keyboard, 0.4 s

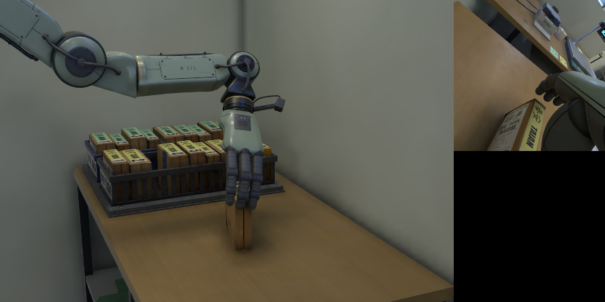R 22 424 1179, -17 98 -3, 14 -1 -99, 115, tips 19 -33 136, 28 144 136, 5 145 137, -16 146 132. Base. Camera 521, 0 27 96, 100 1 0

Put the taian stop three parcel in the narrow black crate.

> a2 f7 q1 thumb 0 3 1 index 0 -3 2 middle 0 -3 2 ring 0 -3 2
